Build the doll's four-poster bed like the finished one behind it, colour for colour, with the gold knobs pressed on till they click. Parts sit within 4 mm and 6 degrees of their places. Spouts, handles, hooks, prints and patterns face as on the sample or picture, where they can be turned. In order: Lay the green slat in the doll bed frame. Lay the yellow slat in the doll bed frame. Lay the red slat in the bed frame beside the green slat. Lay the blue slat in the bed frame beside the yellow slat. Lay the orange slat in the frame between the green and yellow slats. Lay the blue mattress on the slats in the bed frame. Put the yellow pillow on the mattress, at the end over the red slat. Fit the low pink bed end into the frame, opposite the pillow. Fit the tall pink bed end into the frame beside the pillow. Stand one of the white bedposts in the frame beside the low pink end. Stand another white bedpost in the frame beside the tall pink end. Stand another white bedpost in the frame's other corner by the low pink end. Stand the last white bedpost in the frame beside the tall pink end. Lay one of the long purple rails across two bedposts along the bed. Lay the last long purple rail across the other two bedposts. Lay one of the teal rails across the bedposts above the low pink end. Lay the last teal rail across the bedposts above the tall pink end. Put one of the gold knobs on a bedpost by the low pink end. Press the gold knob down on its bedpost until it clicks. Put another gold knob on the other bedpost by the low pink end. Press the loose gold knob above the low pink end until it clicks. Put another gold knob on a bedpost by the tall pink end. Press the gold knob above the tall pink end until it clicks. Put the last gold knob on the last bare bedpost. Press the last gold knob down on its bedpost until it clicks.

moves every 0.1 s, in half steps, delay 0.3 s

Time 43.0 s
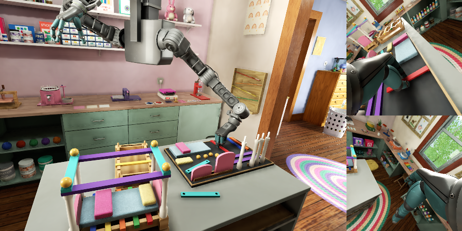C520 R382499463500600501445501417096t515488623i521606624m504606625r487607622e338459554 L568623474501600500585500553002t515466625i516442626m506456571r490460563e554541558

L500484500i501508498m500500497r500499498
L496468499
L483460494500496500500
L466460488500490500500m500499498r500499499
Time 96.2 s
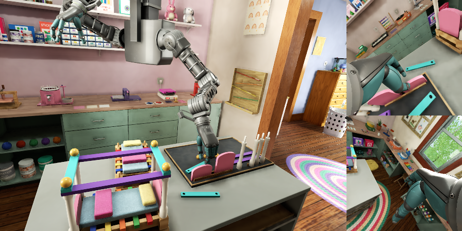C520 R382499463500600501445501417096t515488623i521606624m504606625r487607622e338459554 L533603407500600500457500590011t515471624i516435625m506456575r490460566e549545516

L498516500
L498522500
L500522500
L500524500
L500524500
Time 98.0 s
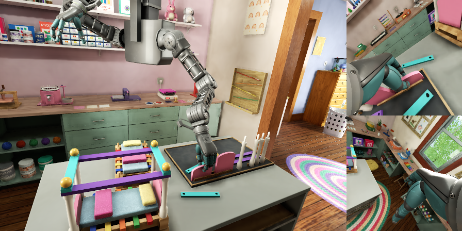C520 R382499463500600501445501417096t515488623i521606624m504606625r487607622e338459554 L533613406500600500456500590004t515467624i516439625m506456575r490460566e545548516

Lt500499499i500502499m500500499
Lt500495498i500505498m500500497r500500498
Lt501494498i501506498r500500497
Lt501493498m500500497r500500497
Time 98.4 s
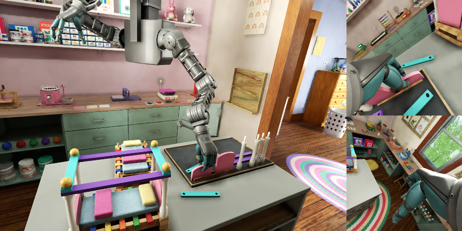C520 R382499463500600501445501417096t515488623i521606624m504606625r487607622e338459554 L533612406500600500456500590001t515465624i516442625m506456574r490460566e545548516

Lm500500497r500500497
Lm500500497r500500497
Lm500500497r500500497
L500498500m500500497r500500497
L500482500
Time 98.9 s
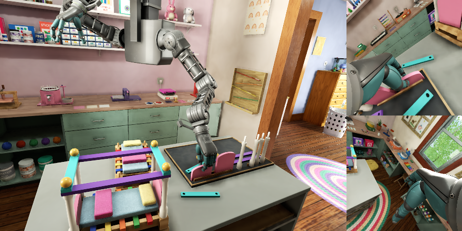C520 R382499463500600501445501417096t515488623i521606624m504606625r487607622e338459554 L533613406500600500456500590000t516464624i516443625m506456570r490460562e545548516

L498462501m500500497r500499498e515486499
L485452503e515486497
L468450505502502500500
L442450509504504501500r500499499
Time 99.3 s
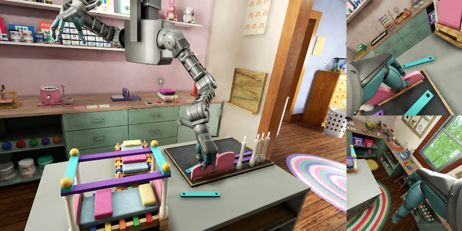C520 R382499463500600501445501417096t515488623i521606624m504606625r487607622e338459554 L533610407500600500456500590000t516464624i516443625m506456567r490460559e546547516

L421448512504504501500
L407452513504506501500
L401458512504506501500
L399460501503506503500e473504459
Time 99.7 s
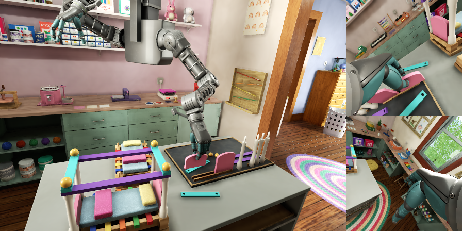C520 R383499463500600501445501417096t515488623i521606624m504606625r487607622e338459554 L523599408499600501458499591000t516464624i516443625m506456565r490458558e548545515

L398462486505508503500
L403466469506508501500
L406472453504506501500
L412480438503508503500
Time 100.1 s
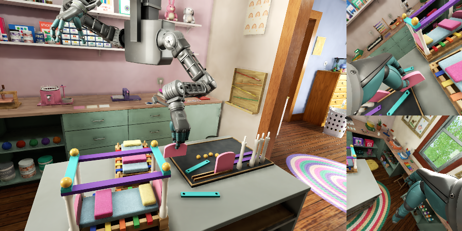C520 R382499463500600501445501417096t515488623i521606624m504606625r487607622e338459554 L502590409498600504462496592000t516464624i516443625m506456565r490458557e543547509

L420490428503508503500
L431504428503506503500
L439520438503504503500
L457540457501504502500
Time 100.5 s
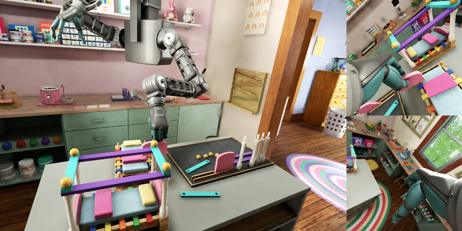C520 R382499463500600501445501417096t515488623i521606624m504606625r487607622e338459554 L482584398497600508467492594000t516464624i516443625m506456565r490458557e529547494

L475552476
L490546489
L497532497
L500516498
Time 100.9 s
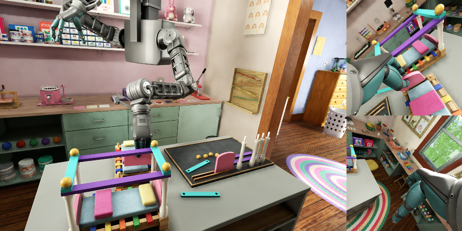C520 R382499463500600501445500417096t515488623i521606624m504606625r487607622e338459554 L470590386496599510471489595000t516464624i516443625m506456565r490458557e513546484

L502508500
hold
hold
hold
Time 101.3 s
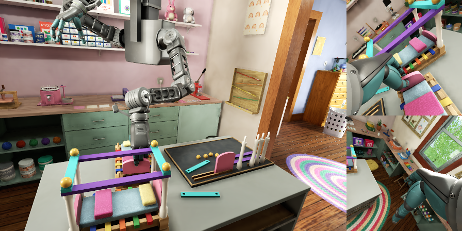C520 R382499463500600501445501417096t515488623i521606624m504606625r487607622e338459554 L469596386496599510471489595000t516464624i516443625m506456565r490458557e510547484

L500500502498500500500
L499504504497498497500
L498506508495496497500
L496506507493496496500
L497506505495496497500
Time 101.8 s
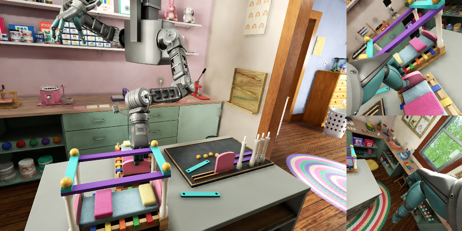C520 R382499463500600501445501417096t515488623i521606624m504606625r487607622e338459554 L469596386496600509471490595000t516464624i516443625m506456565r490458557e510547484

L500506502499498498500
L500504500
L500504498t501495499m500499499
L501502496
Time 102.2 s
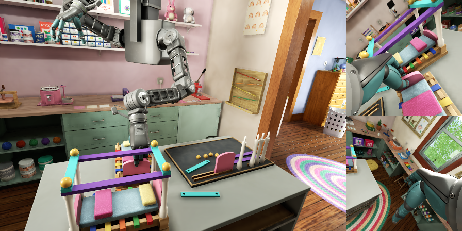C520 R382499463500600501445501417096t515488623i521606624m504606625r487607622e338459554 L469598387499600505468495594000t516464624i516443625m506456565r490458557e510548486

L501502496
hold
L500502498
L500502498498500500500
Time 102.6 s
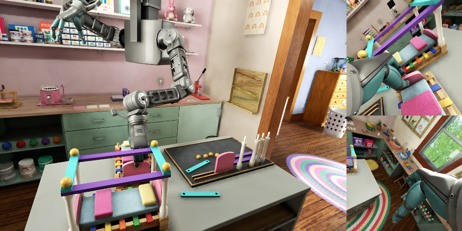C520 R382499463500600501445501417096t515488623i521606624m504606625r487607622e338459554 L469599387499600505467495594000t516464624i516443625m506455564r490458557e510548486

L500504502496500499500
L499506506494500499500
L499506506494500499500
L499508504494500499500
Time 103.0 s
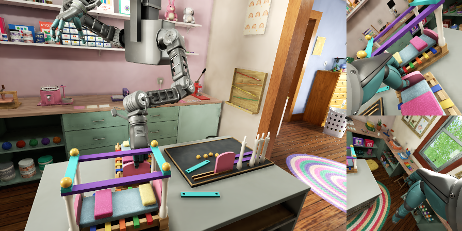C520 R382499463500600501445501417096t515488623i521606624m504606625r487607622e338459554 L469599386499600505467495594000t516464624i516443625m506455564r490458557e510548486

L499510504492500498500
L497510505492500498500
L497510505494500499500
L500508502496500499500
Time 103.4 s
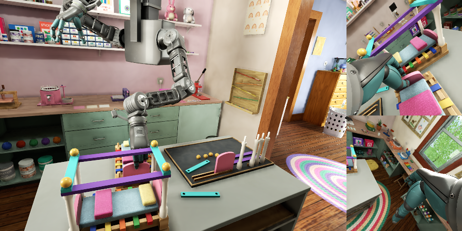C520 R382499463500600501445501417096t515488623i521606624m504606625r487607622e338459554 L469601387501600500467500595000t516464624i516443625m506455564r490458557e511550487

Lt502494499i501507498
L500502500
hold
hold
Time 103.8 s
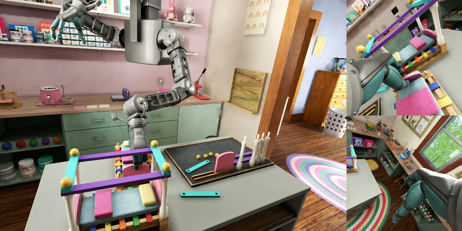C520 R382499463500600501445501417096t515488623i521606624m504606625r487607622e338459554 L468603388502600496467505594000t516464624i516443625m506455564r490458557e511551489

Lt501495498i500505498
L500500500t500498499i500502499
Lt500501500i500499500
L500496500t500503500i500497500
L500482500t500505500i500495500
L504466501t500501500i500499500
L517460506t500504500i499495500m500501503r500501503
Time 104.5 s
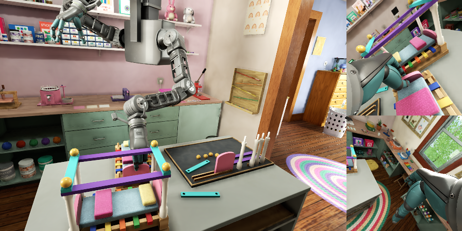C520 R382499463500600501445501417096t515488623i521606624m504606625r487607622e338459554 L468603388502600496467505594002t516465624i516442625m506455564r490458557e511551489

L534462512m500501505r500501505e540488503
L557466520502498499500t499503500m500499504r500501506
L576466524502496500500m500499504r500501505
L587472531m500500502r500501504
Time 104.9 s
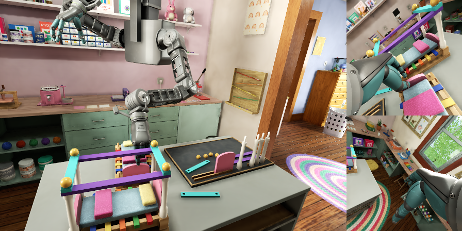C520 R382499463500600501445501417096t515488623i521606624m504606625r487607622e338459554 L471596389502600495467505594007t516469624i516438625m506456566r490459559e514550489

L595478533502498500500m500500502
L597480531502496500500m500500502r500500501
L597482531502496500500
L597486533502496500500m500500502
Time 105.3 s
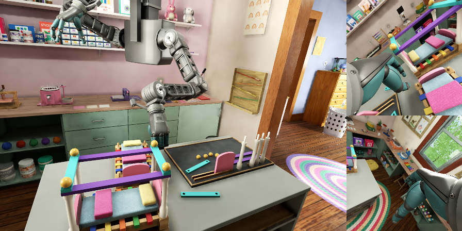C520 R382499463500600501445501417096t515488623i521606624m504606625r487607622e338459554 L488589394502600496466504594011t515471624i515435625m507455570r490460565e529547494

L597488533502496500500
L599492534502496500500
L599496534502496500500m500501501
L597500533
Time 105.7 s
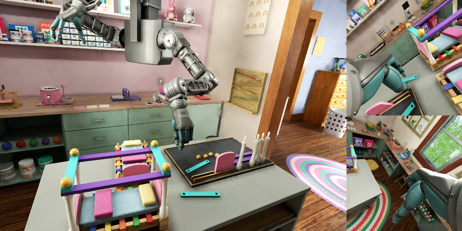C520 R382499463500600501445501417096t515488623i521606624m504606625r487607622e338459554 L509585402501600497463503593011t515471624i515435625m507455572r490460566e544542504

L597502531502496500500
L599504534m500500501e526488553
L597508533502496500500e523488551
L591514532
